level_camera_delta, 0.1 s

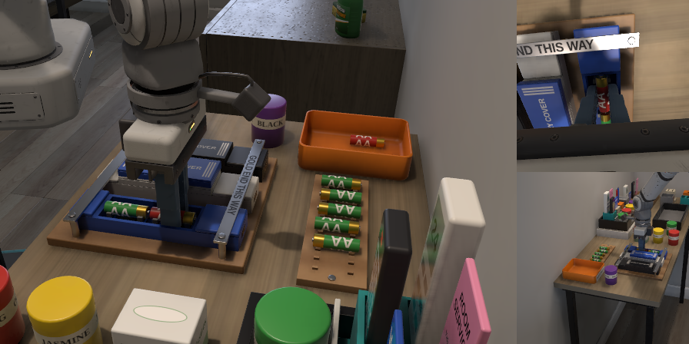R -84 339 454, 0 100 0, -19 0 -98, 14. Camera 376, 1 53 85, 100 -2 0

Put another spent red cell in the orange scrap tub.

R499500499500500500493
